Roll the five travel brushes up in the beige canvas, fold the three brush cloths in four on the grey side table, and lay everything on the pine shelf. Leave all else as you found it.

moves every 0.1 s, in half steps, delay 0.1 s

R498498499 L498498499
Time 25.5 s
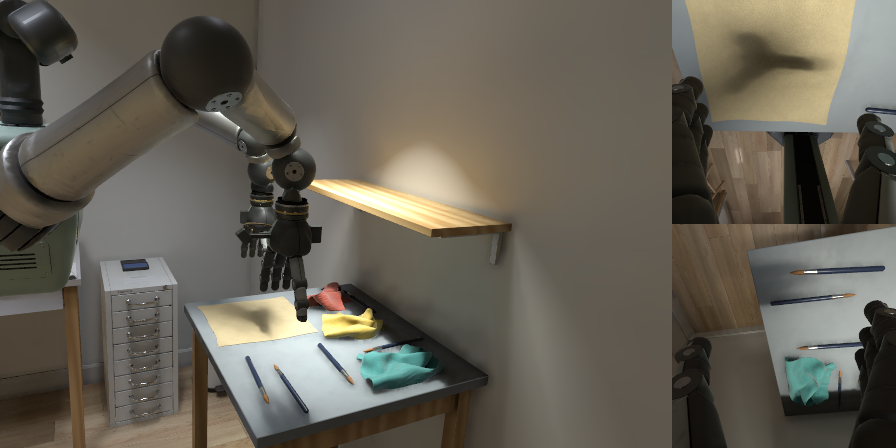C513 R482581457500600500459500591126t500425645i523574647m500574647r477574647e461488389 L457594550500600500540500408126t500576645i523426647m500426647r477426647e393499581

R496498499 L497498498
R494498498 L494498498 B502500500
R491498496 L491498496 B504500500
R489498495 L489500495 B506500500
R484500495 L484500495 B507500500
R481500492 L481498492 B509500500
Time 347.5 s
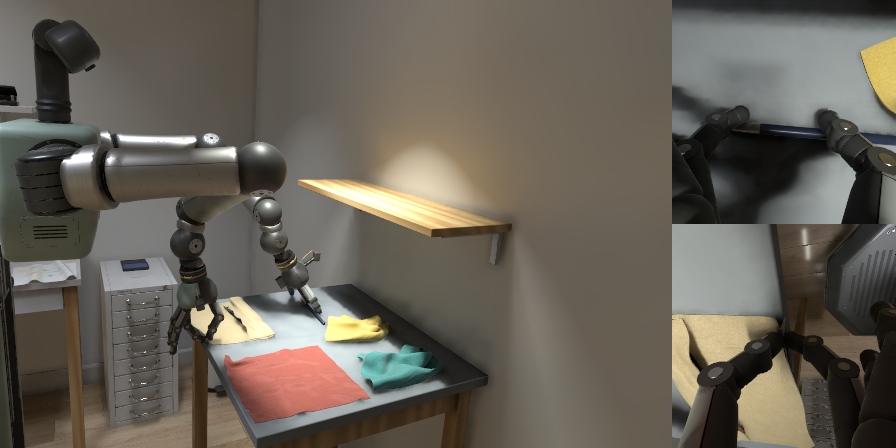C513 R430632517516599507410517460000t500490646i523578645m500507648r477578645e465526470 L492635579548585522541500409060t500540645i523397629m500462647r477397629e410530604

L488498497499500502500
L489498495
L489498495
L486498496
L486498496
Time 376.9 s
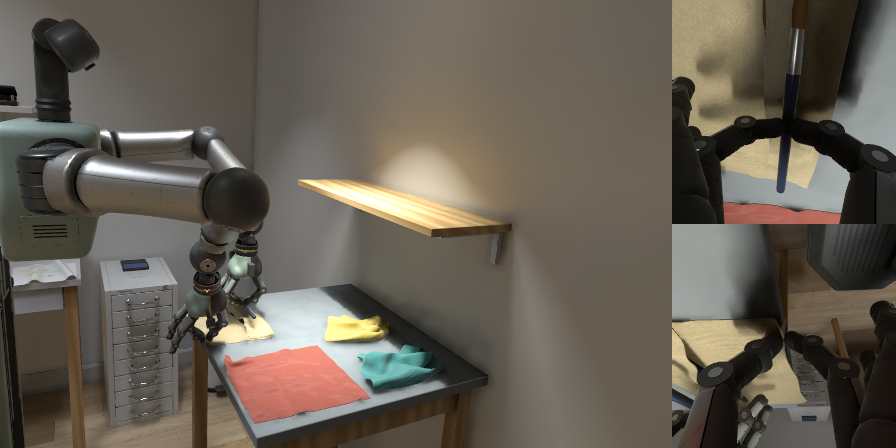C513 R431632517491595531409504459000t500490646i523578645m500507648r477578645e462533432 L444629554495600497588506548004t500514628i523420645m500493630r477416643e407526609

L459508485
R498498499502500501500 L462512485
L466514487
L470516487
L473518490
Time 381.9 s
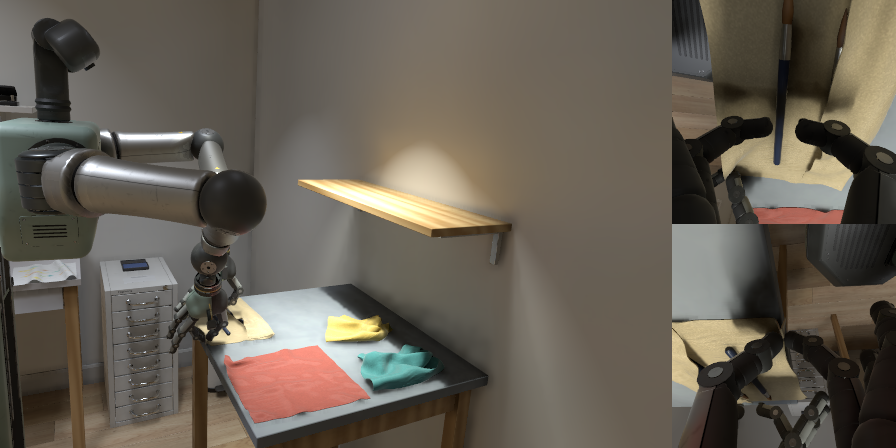C513 R431632517489594533409504459000t500490646i523578645m500507648r477578645e461534430 L431629549503600501587497550017t500518629i523400631m500483630r477402633e406528611

L499484502505500492500r500496496
L499488502504500493500
L500492500
hold
hold
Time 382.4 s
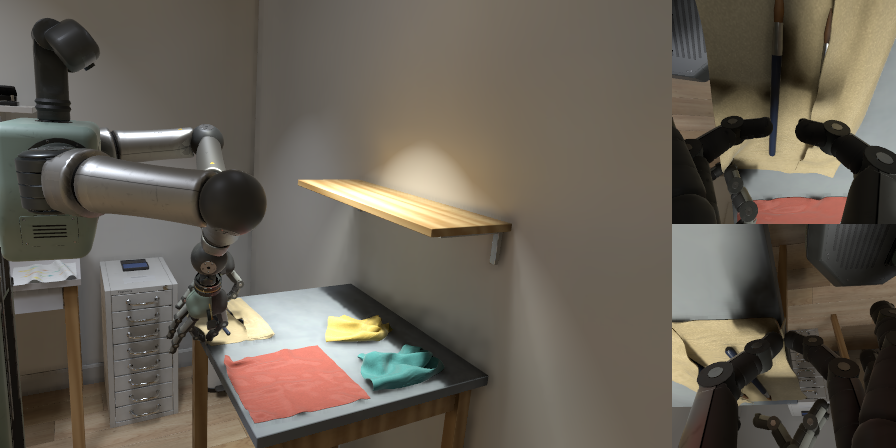C513 R431632517489594533409504459000t500490646i523578645m500507648r477578645e461534430 L432626549508600504586491550017t500518629i523400631m500483630r477401633e406525610

hold
Lt500502503m500498503
Lt500514512m500486512
Lt500532518m500465518
Lt500547515m500455514
Lt500546507m500460506
Lt500530500m500472498
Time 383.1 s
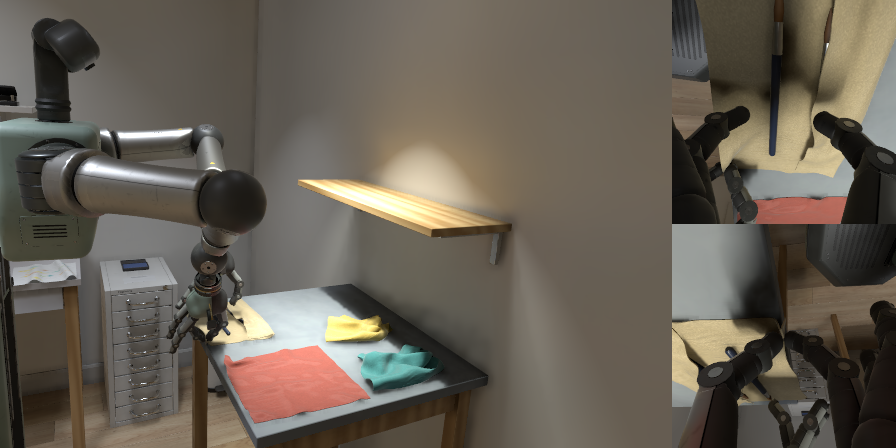C513 R431632517489594533409504459000t500490646i523578645m500507648r477578645e461534430 L432626549508600503586491550071t500543646i523400631m500454648r477401633e406525610

Lt500517497m500485498
hold
hold
Lt500498499i500498498m500505500
L497498501501500498500t500494500m500509500
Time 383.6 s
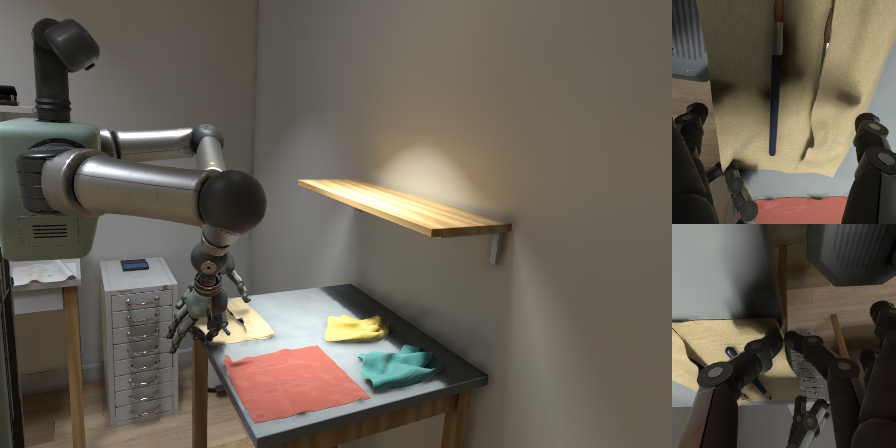C513 R431632517489594533409504459000t500490646i523578645m500507648r477578645e461534430 L432626549508600503586491550126t500575646i523400631m500426647r477401633e406525610

Lt500491499m500511499
L497498501501500498500t500490499m500510499
L499500502502500497500t500491499m500510499
Lt500492500m500510500
L497498501502500497500t500493500m500511500e503490492
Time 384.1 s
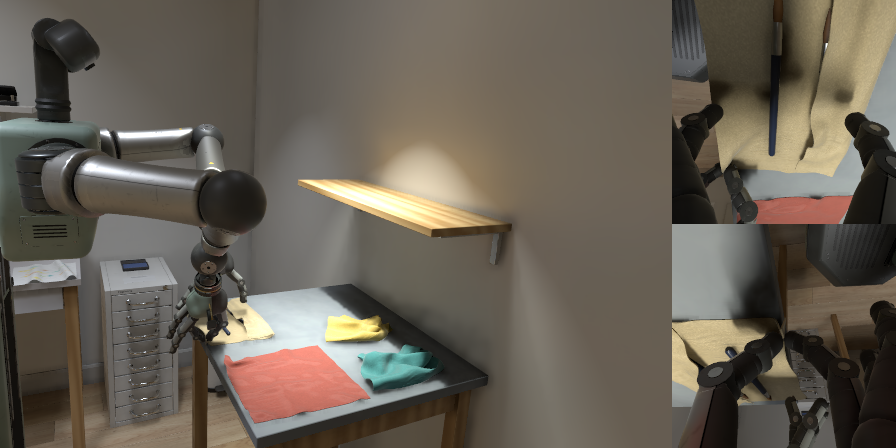C513 R431632517489594533409504459000t500490646i523578645m500507648r477578645e461534430 L432626549510599505586489550105t500563645i523400632m500440646r477401633e406524610

Lt500493500m500512500e502478489
L497498501501500498500t500493500m500512500
L499498502502500497500t500493499m500512500e502484494
Lt500492499m500512500e502488494
L497498501501500498500t500491500m500511500
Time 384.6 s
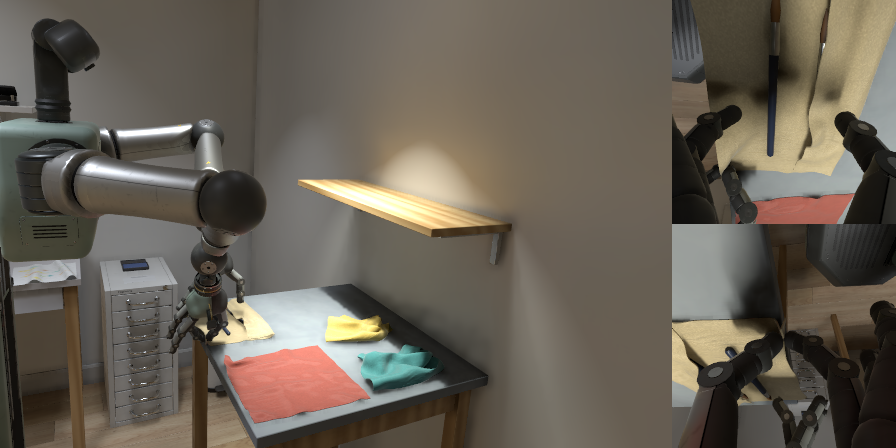C513 R431632517489594533409504459000t500490646i523578645m500507648r477578645e461534430 L432625549512599506586486549079t500554645i523400632m500457646r477401633e407520607

L497498501502500497500t500491500m500505500
Lt500491500m500504500
L497498501501500498500t500491500
L498498503502500497500t500491500m500502500
Lt500499500
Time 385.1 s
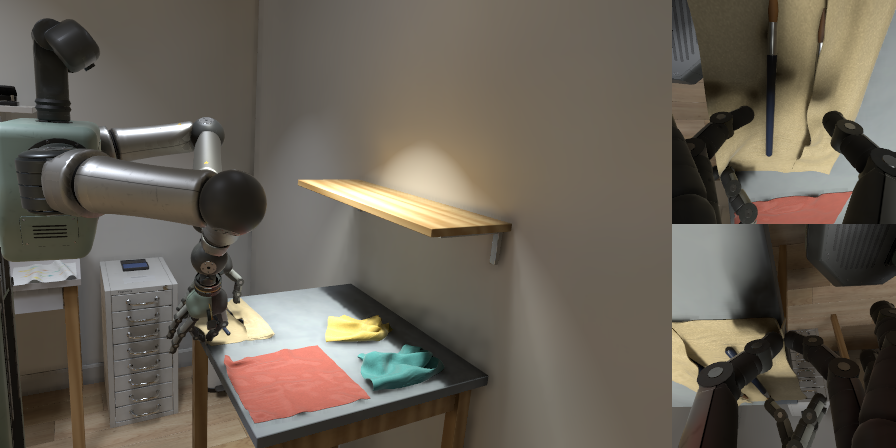C513 R431632517489594533409504459000t500490646i523578645m500507648r477578645e461534430 L432625549514599508586484549058t500543645i523400632m500467646r477401633e408519606

Lt500497500i500499499m500508499r500498498
L497498501502498497500t500499500i500497497m500501500r500496496
Lt500495500
L497498501501500498500t500495500
L497500501501500498500t500498500i500497497m500503500r500496496
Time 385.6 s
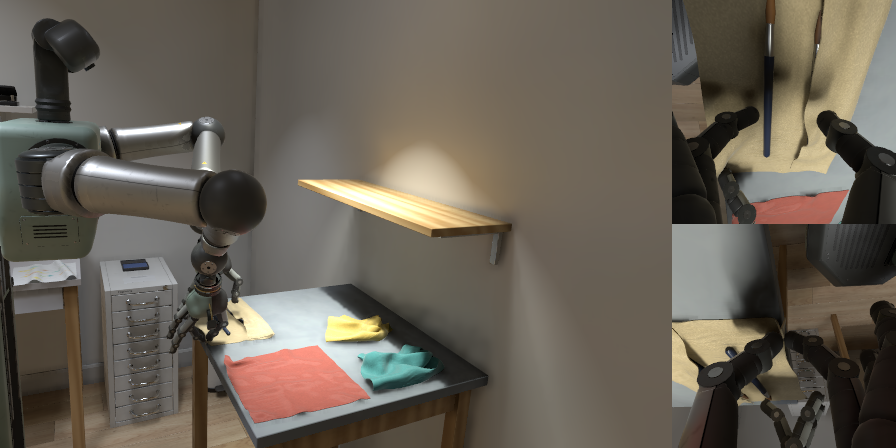C513 R431632517489594533409504459000t500490646i523578645m500507648r477578645e461534430 L432625550517598510585481550050t500538645i523401632m500470646r477402633e408519605

Lt500499500m500499500
L497498501501500498500t500498500i500497498r500498498
Lr500495496
Li500496496
Li500498498
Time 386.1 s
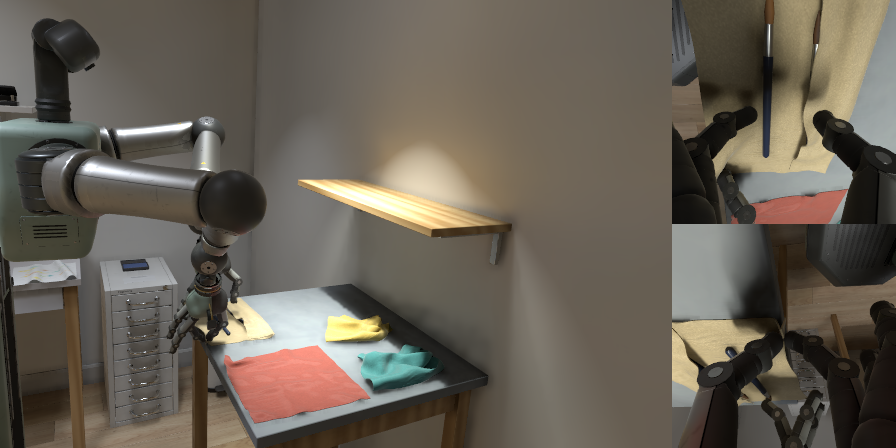C513 R431632517489594533409504459000t500490646i523578645m500507648r477578645e461534430 L432625550518598511584479549048t500535645i523400631m500469646r477403634e408519604

hold
hold
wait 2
L498502499
L498506499
L499510502
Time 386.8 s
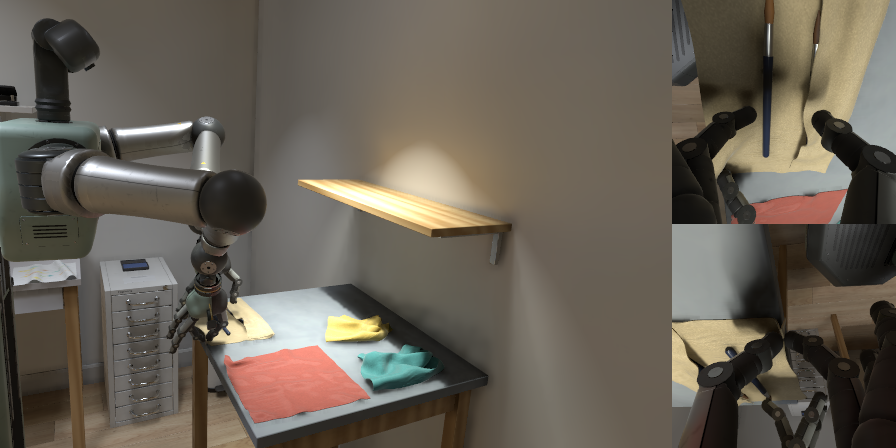C513 R431632517489594533409504459000t500490646i523578645m500507648r477578645e461534430 L432625550518598511584479549048t500534645i523398629m500468646r477398630e408519604

L499512502498502499500
L500512500
L500512500
L498512499
L497512501
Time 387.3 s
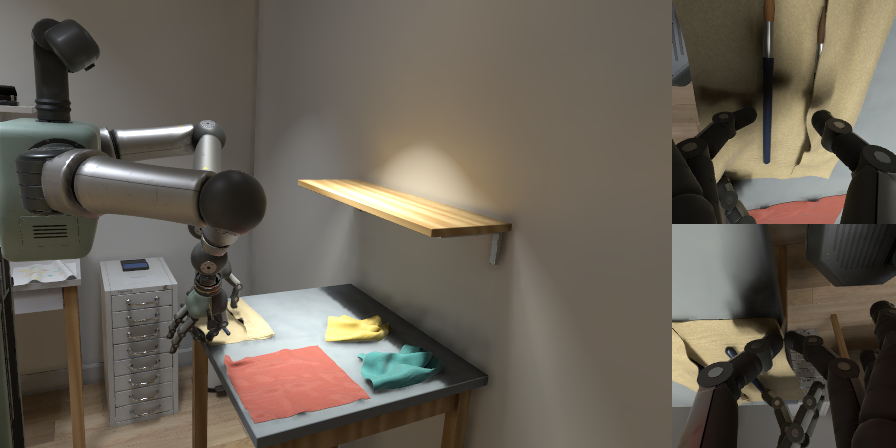C513 R431632517489594533409504459000t500490646i523578645m500507648r477578645e461534430 L432629550518598510585480549048t500534645i523398629m500468646r477398630e409522604

L499512502
L501510503
L503506502
L507504504
L508502505
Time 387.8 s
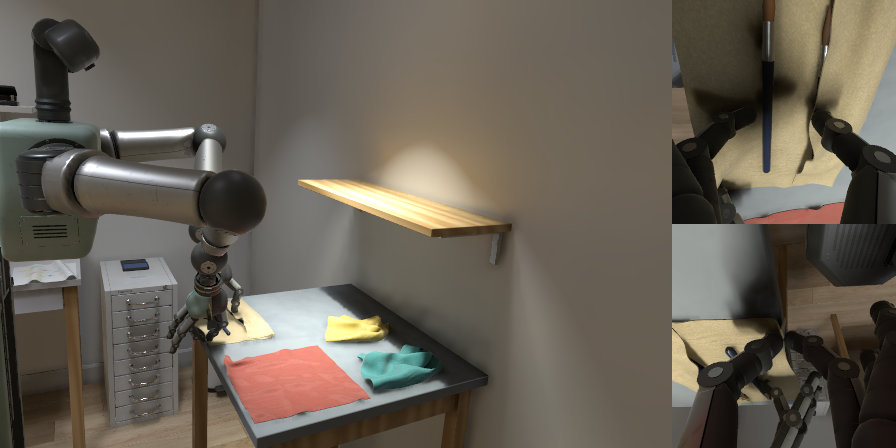C513 R431632517489594533409504459000t500490646i523578645m500507648r477578645e461534430 L433632550518598510585480549048t500534645i523398629m500468646r477398630e409524604

L509500508
L509498508
L509498508
L510498507
L510498507
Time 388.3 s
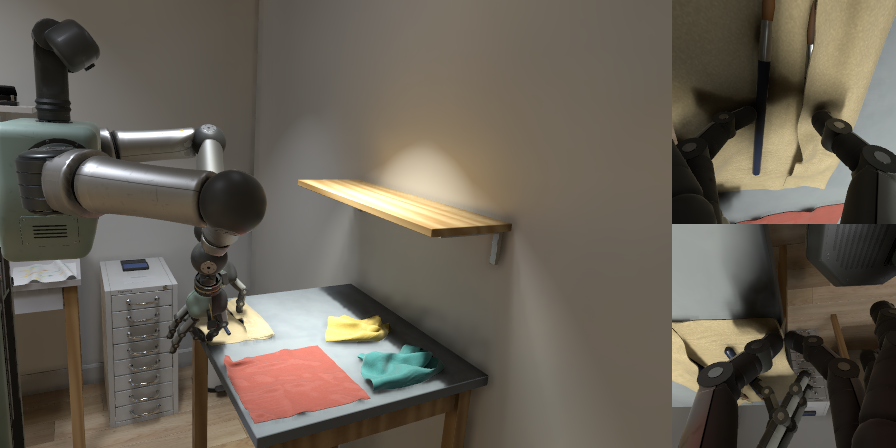C513 R431632517489594533409504459000t500490646i523578645m500507648r477578645e461534430 L436632551518598510585480549048t500534645i523398629m500468646r477398630e409524605

L507498507
L507498507
L509498508
L509498508
L510498507
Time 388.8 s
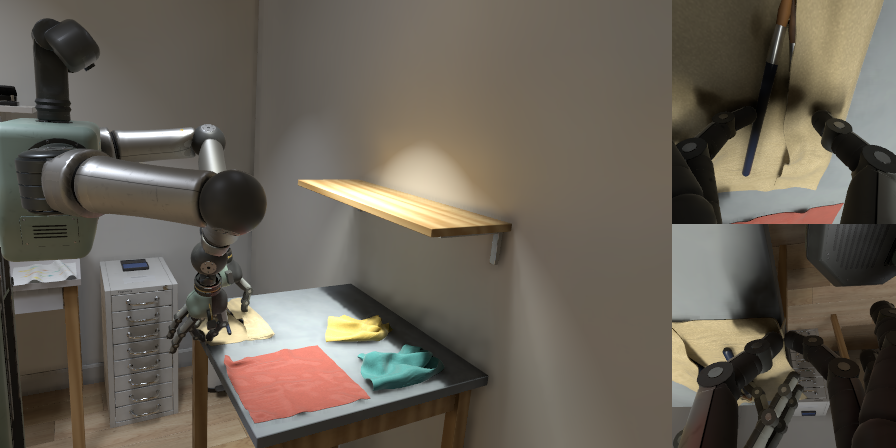C513 R431632517489594533409504459000t500490646i523578645m500507648r477578645e461534430 L439632553518598510585480549048t500534645i523398629m500468646r477398630e408524606

L510498507
L507500507
L507500507
L504498505
L503498502
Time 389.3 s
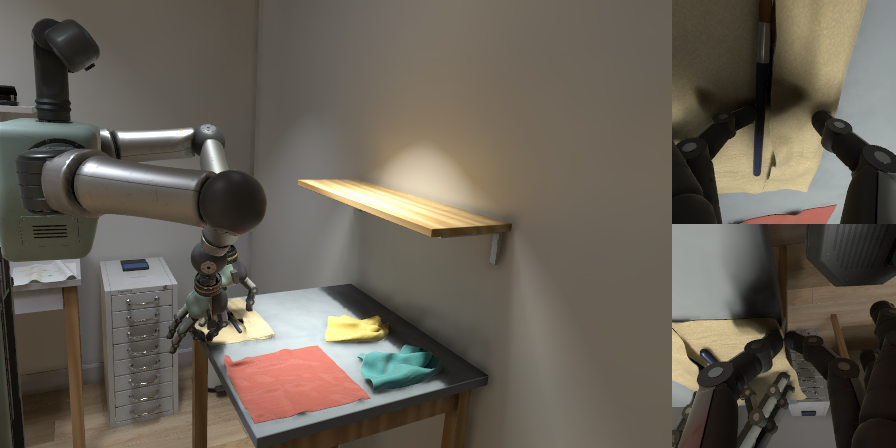C513 R431632517489594533409504459000t500490646i523578645m500507648r477578645e461534430 L442632555518598510585480549048t500534645i523398629m500468646r477398630e408524607

hold
hold
hold
hold
L501498503
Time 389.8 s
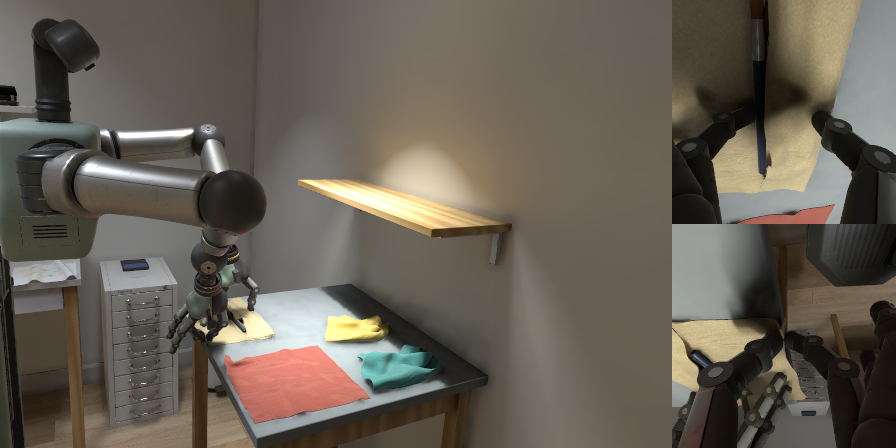C513 R431632517489594533409504459000t500490646i523578645m500507648r477578645e461534430 L443632555518598510585480549048t500534645i523398629m500468646r477398630e408524607

L502498504
L506498506501498498500e503492492
L506498506e503492492
L504498505502500501500e501500498
L502500504499500502500
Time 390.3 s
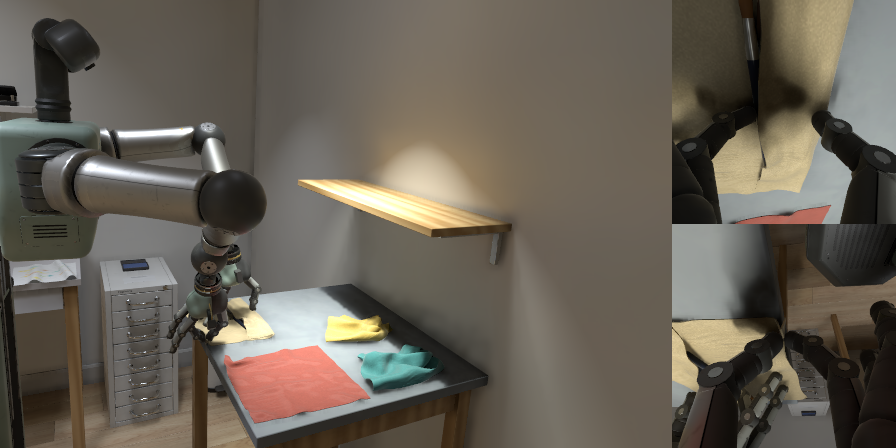C513 R431632517489594533409504459000t500490646i523578645m500507648r477578645e461534430 L444632556518598510584479549048t500534645i523398629m500468646r477398630e408523606

L501500503498500503500
L501500503498500503500
L501500503498500503500
L501500503498500503500
L501500503
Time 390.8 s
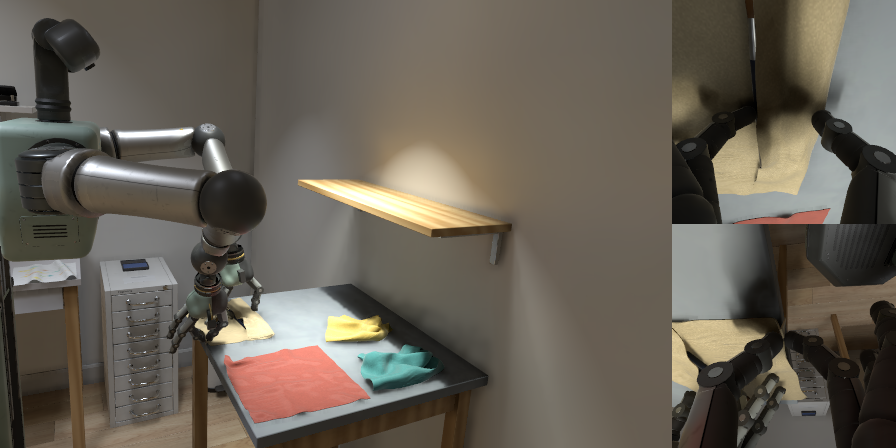C513 R431632517489594533409504459000t500490646i523578645m500507648r477578645e461534430 L445633557515598509585482550048t500534645i523398629m500468646r477398630e408524607

L502498504499500502500
L504498505
L508498505
L508500505
L506500506
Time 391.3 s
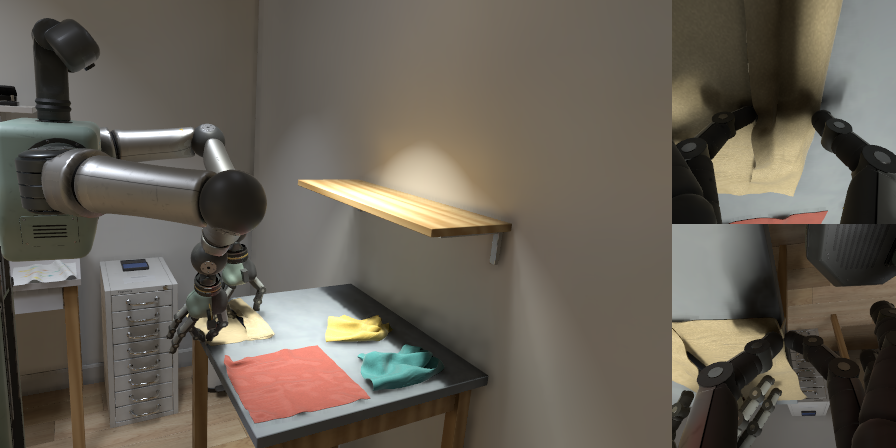C513 R431632517489594533409504459000t500490646i523578645m500507648r477578645e461534430 L447633558514599508585484550048t500534645i523398629m500468646r477398630e408524608

L506498506
L506498506
L505498503
hold
L499498502
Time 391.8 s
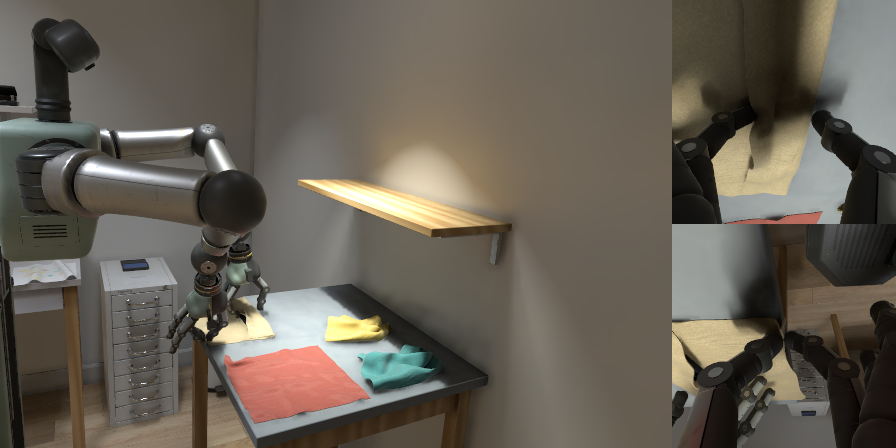C513 R431632517489594533409504459000t500490646i523578645m500507648r477578645e461534430 L449633559514599508585484550048t500534645i523398629m500468646r477398630e407524608

hold
hold
Lm500501501
L496498499
L489496495
L484492492
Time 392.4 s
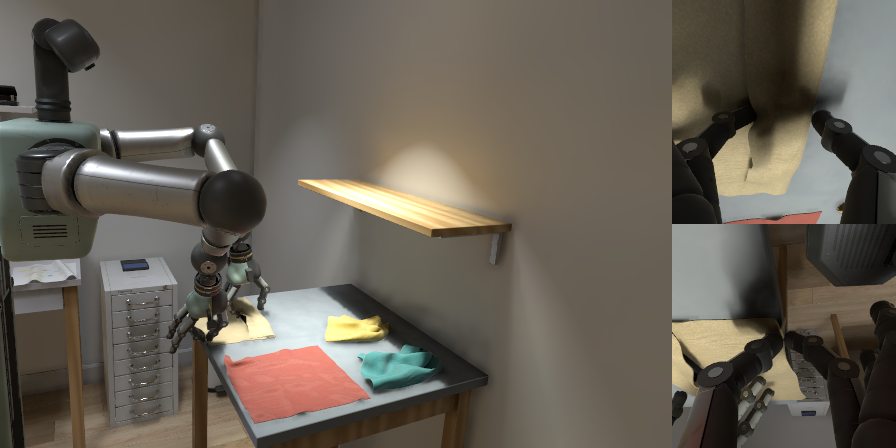C513 R431632517489594533409504459000t500490646i523578645m500507648r477578645e461534430 L449632559514599508585484550048t500534645i523398629m500468647r477398630e407524608

L483484493
R497498501498500499500 L482476498m500500499
R497498501495500497500 L481470504500502500500
R498498503494500494500 L482466510498504499500
R498498503493500493500 L480468516499504497500m500499500
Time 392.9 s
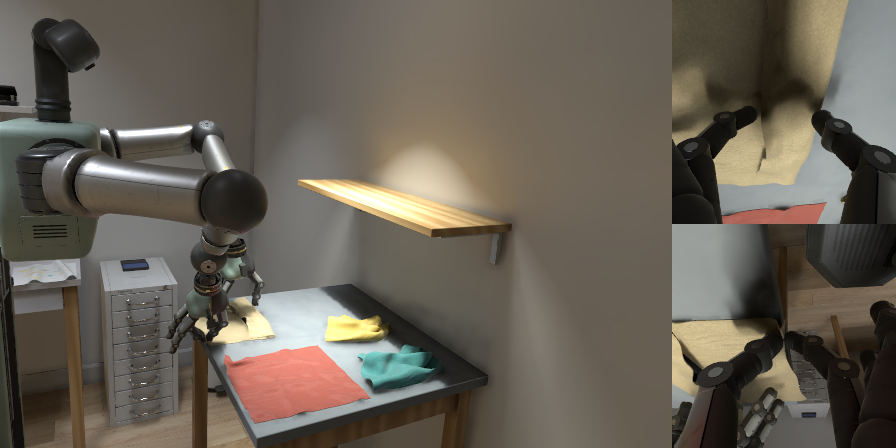C513 R431632517490594531409504459000t500490646i523578645m500507648r477578645e462533431 L445628558514599508586484549047t500534645i523398629m500469647r477398630e406521609

R496496502491500492500 L481474518499504497500
R496498502494500491500 L480484516499504497500
R496498502493502493500 L478492515
R497498501493502493500 L477496513501504498500
R497498501493500493500 L476498515501504498500e487492516
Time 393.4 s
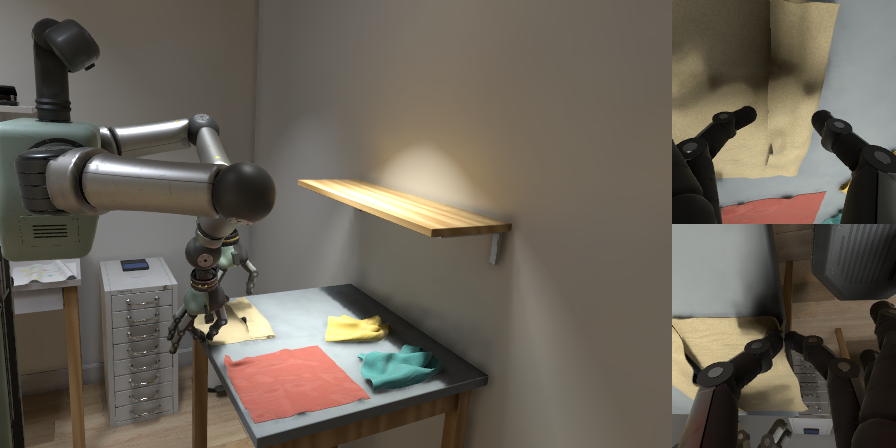C513 R431632517497597525409508459000t500490646i523578645m500507648r477578645e464531440 L440622562517598507587482546048t500534645i523398629m500468647r477398630e401517616

R496498502493500493500 L474498518502504497500
R496498502493502493500 L472498520502502497500
R496500502493502493500 L471500519502502497500
R497500501493500493500 L471498519503504495500
R497498501493500493500 L470498521503504495500
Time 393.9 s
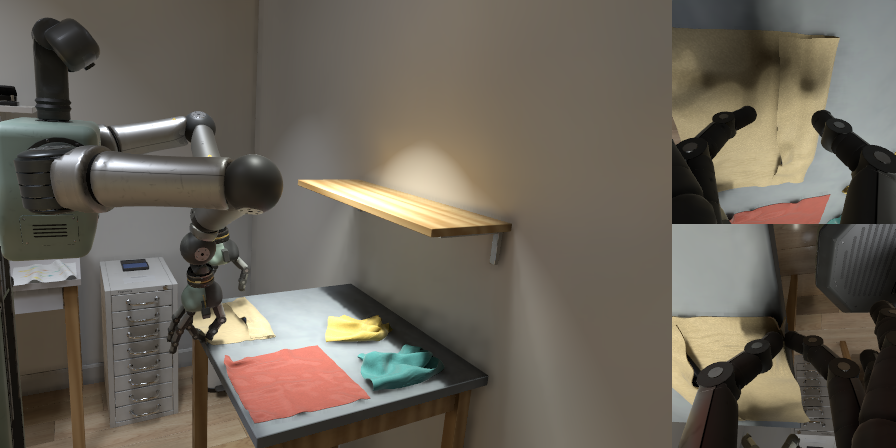C513 R430632517503598519409511460000t500490646i523578645m500507648r477578645e466529450 L434622567520598508588479543048t500534645i523398629m500468647r477398630e397516620

R497498501493502493500 L470498521503502495500
R496498502493502493500 L471498519503502495500
R496500502493500496500 L475498517502502497500
R497500501495500497500 L480500513504502498500
R498498499497500498500 L486500507
